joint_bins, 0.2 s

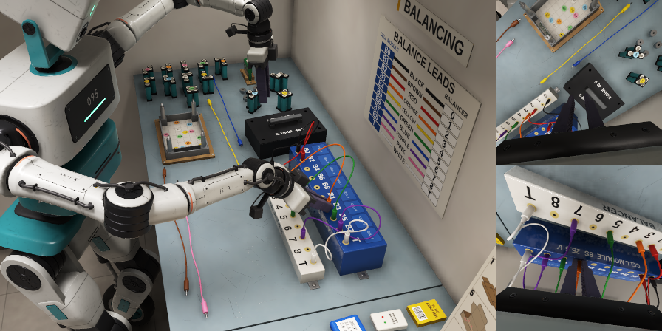R joints 86 10 -100 65 72 -33 27, 686 77 102, 56 49 -67, -65 76 1, 11. L joints 128 68 -122 99 102 -88 28, 456 399 193, 9 0 -100, 0 100 0, 24. Torso joints 355. Base. Camera 730 -879 982, -19 75 -63, 97 25 0

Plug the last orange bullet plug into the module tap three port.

132 130 131 131 130 123 128 0 129 129 128 129 128 127 129 48 128 128 128 128
